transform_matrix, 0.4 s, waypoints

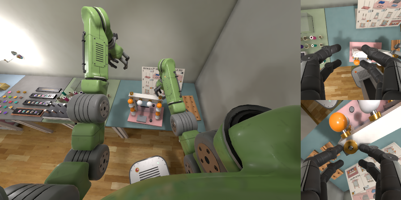R 522 -228 1078, -1 0 -100, 82 58 0, 32, tips 19 -23 147, 18 24 147, -18 24 147, -18 -24 147. L 652 10 1299, 31 -15 -94, -43 -90 0, 40, tips 19 28 146, 18 -27 146, -18 -28 146, -18 28 146. Base. Camera 106 -21 1670, 55 -15 -82, -27 -96 0
right matrix: -0.575 0.818 -0.008 0.522 0.818 0.575 0.005 -0.228 0.008 -0.004 -1.000 1.078; gripper: 0.032; thumb: 0.019 -0.023 0.147; index: 0.018 0.024 0.147; middle: -0.018 0.024 0.147; ring: -0.018 -0.024 0.147
left matrix: 0.847 -0.433 0.308 0.652 -0.407 -0.902 -0.147 0.010 0.341 -0.001 -0.940 1.299; gripper: 0.040; thumb: 0.019 0.028 0.146; index: 0.018 -0.027 0.146; middle: -0.018 -0.028 0.146; ring: -0.018 0.028 0.146
base: 0.000 0.000 0.000

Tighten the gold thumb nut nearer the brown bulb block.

right matrix: -0.576 0.818 -0.005 0.520 0.818 0.576 0.004 -0.227 0.006 -0.002 -1.000 1.079; gripper: 0.009; thumb: 0.019 -0.018 0.147; index: 0.018 0.020 0.147; middle: -0.018 0.013 0.146; ring: -0.018 -0.013 0.147
left matrix: 0.847 -0.433 0.309 0.651 -0.407 -0.902 -0.147 0.010 0.342 -0.001 -0.940 1.300; index: 0.018 -0.028 0.146
